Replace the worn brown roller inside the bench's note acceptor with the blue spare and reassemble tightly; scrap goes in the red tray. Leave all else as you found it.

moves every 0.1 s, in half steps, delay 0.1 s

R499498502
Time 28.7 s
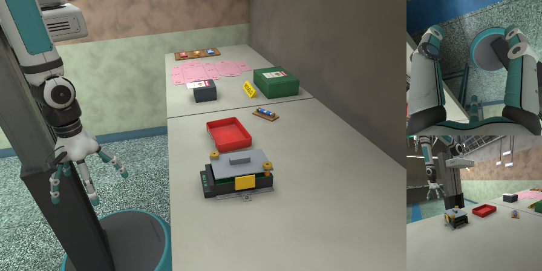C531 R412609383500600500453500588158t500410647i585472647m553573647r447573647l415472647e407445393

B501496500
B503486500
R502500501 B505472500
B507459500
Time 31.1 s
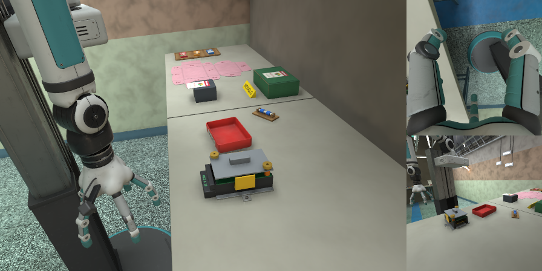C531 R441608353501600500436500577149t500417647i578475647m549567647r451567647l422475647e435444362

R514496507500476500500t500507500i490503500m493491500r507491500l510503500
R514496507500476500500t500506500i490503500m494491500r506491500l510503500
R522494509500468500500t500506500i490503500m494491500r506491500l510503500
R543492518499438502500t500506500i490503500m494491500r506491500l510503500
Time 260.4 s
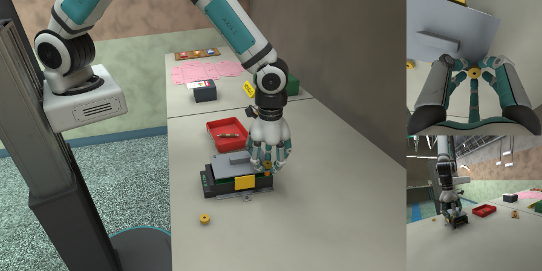C531 R532615396500600500594500466035t500475646i524492647m515521647r485520647l476493647e465477414

R498496499500398500500
R498498499500398500500
R497498501500396500500
R497498501500396500500
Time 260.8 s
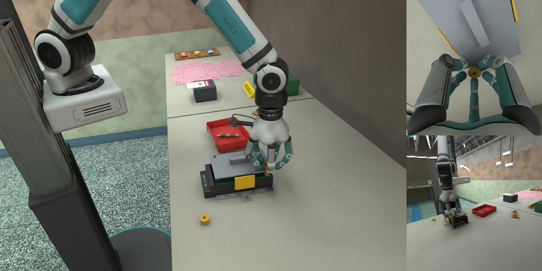C531 R532614395500600500591500541035t500475646i524492647m515521647r485520647l476493647e465477414

R497498501500396500500
R497498501500396500500
R497498501501396498500
R498498499501396498500
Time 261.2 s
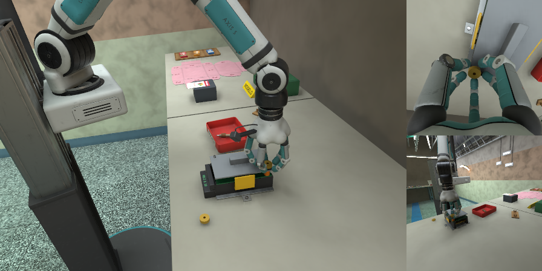C531 R532614396500600500544500590035t500475646i524492647m515521647r485520647l476493647e465477414

R498498499498396499500
R497498501498396499500
R497498501500396500500
R497498501500398500500
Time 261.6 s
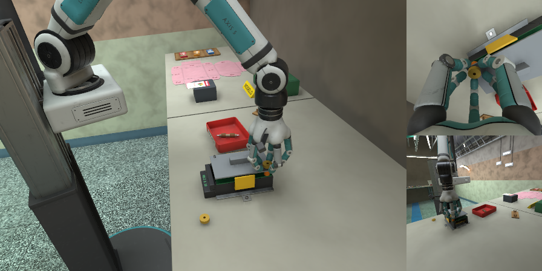C531 R532614395500600500468500595035t500475646i524492647m515521647r485520647l476493647e465477414

R497498501500398500500
R497498501500424500500
R498498499501464498500
hold
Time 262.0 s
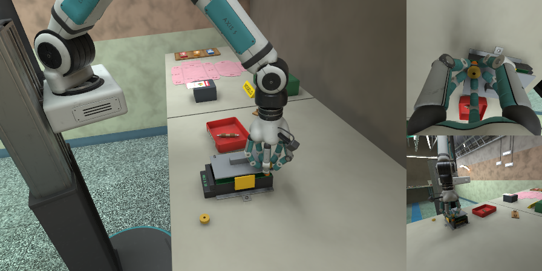C531 R532614396500600500415500552035t500475646i524492647m515521647r485520647l476493647e465477414

hold
Rm499499500r500499500
Rt500503501i496501500m497496500r502497500l504501500
Rt500506501i493502500m497495500r503496500l505501500
Rt500507501i495501500m497495500r503496500
